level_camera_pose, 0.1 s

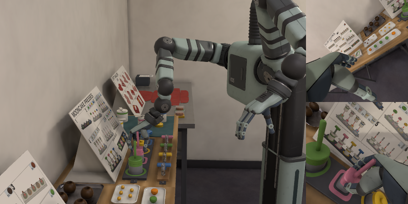R -70 572 1389, -3 97 -24, -99 0 11, 34, tips 13 14 104, 20 60 105, 6 60 105, -8 36 47. L 273 351 955, 0 100 0, 97 0 25, 81, tips 13 10 103, 18 -89 104, 3 -89 105, -11 -90 102. Base. Camera 625, 0 26 96, 100 2 0
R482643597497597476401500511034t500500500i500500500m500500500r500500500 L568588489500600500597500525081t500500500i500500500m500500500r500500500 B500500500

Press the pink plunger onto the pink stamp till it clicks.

R483646597498597476401501511019t503536488i498484496m499483495
